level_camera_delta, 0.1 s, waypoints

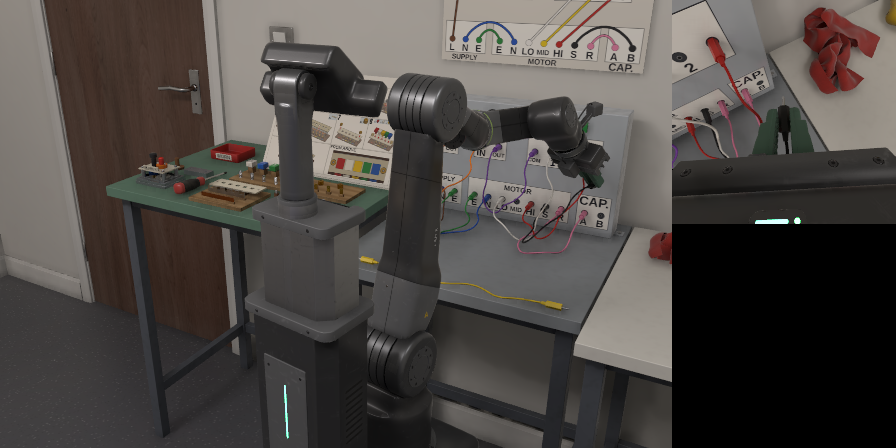R 548 485 1408, 58 71 40, 57 0 -82, 12. Base. Camera 671, -1 38 92, 100 2 0

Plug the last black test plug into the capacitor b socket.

R515488521500482500488 B500500500
